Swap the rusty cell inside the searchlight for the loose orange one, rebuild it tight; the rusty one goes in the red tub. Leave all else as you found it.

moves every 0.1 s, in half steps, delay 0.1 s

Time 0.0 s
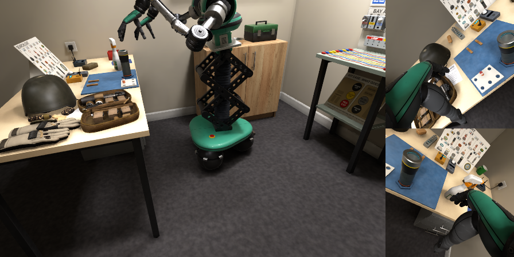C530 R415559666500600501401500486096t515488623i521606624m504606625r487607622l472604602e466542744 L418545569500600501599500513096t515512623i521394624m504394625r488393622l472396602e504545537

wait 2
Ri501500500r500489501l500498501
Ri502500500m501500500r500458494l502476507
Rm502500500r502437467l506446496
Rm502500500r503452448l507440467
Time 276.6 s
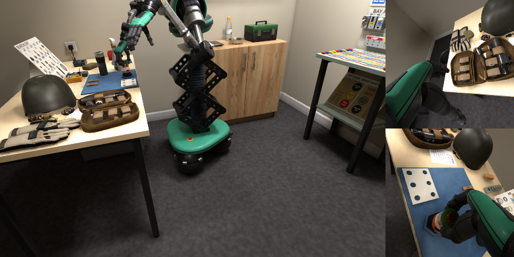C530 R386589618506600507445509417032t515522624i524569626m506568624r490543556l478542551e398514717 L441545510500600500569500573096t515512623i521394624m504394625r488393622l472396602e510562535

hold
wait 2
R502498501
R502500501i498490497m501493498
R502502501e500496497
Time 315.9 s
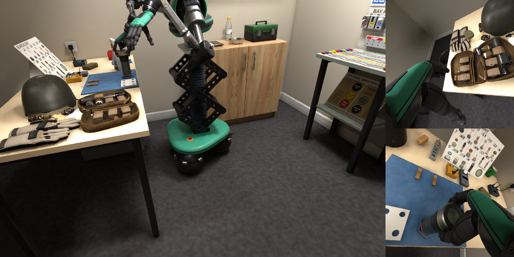C530 R386575618500600499403500524052t515513624i524580625m506581625r490542556l478541551e397501692 L441545510500600499569500573096t515512623i521394624m504394625r488393622l472396602e510561535

R500500494501616498500e509530412
R500502497501616498500e513522421
R498502499501616498500e521496425
R500500497501604498500t502511499i499494500m500493499e526474437
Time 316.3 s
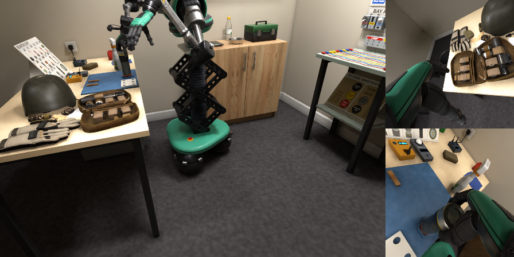C530 R386575618500600500449500586052t516513624i524581625m506581625r490542556l478541551e399504676 L441545510500600499569500573096t515512623i521394624m504394625r488393622l472396602e510562535

R498498496500564500500t500503500i500499500m500498500
R500496497499526502500t500499500i500501500m500501500
R500494500498506499500t500499500i500501500m500501500
R500492500498504499500t500498500i500502500m500502500
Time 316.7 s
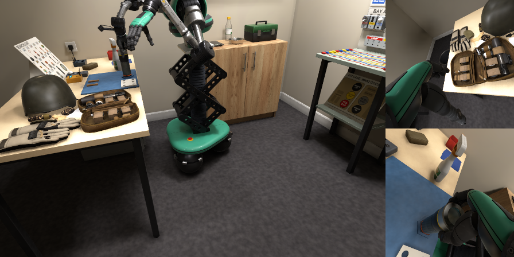C530 R386575618500600500476500597056t515512624i524583625m506583626r490542556l478541551e401502672 L441545510500600500569500573096t515512623i521394624m504394625r488393622l472396602e510562535

R498492499500502500500t500497500i500502500m500502500
Rt500494500i500505500m500505500r500499502l500499501
Rr500497503l501497503
Rt500497500i499502500r500499506l501498505
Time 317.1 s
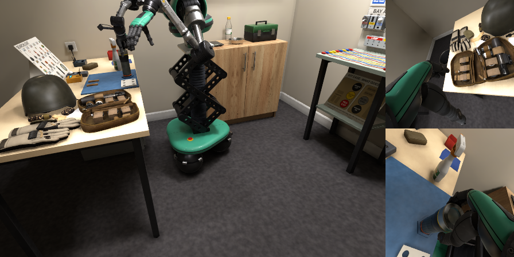C530 R385574617500600500477500597066t515507624i524587626m506588626r490541558l478540552e401502671 L441545510500600500569500573096t515512623i521394624m504394625r488393622l472396602e510562535

R502500501500498500500m501500500r500499504
R503500500500468500500m500499500r500500503l500500502
R503500500500424500500r500500502l500500502e497468527
R503498500499394502500t500501500r500500502
